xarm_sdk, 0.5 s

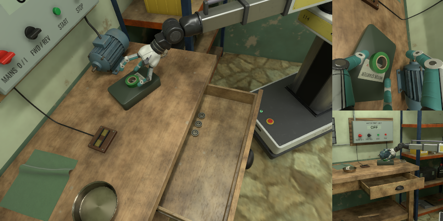R 967 -112 258, 79 -10 -60, 18 -90 40, 93, tips 0 -55 146, 47 27 146, -48 28 146. Camera 986 578 882, -10 -58 -81, -92 37 -15
arm.set_servo_cartesian([966.6, -112.0, 257.8, 146.3, -43.9, 36.3])
arm.set_gripper_position(559)
arm.move_thumb(0.0, -54.9, 146.4)
arm.move_index(46.8, 27.2, 146.2)
arm.move_middle(-47.8, 27.6, 146.5)

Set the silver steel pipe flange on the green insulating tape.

arm.set_servo_cartesian([886.8, -173.9, 265.4, 144.0, -45.3, 31.2])
arm.set_gripper_position(514)
arm.move_thumb(0.0, -54.6, 147.3)
arm.move_index(45.6, 26.1, 146.2)
arm.move_middle(-46.3, 27.3, 146.4)
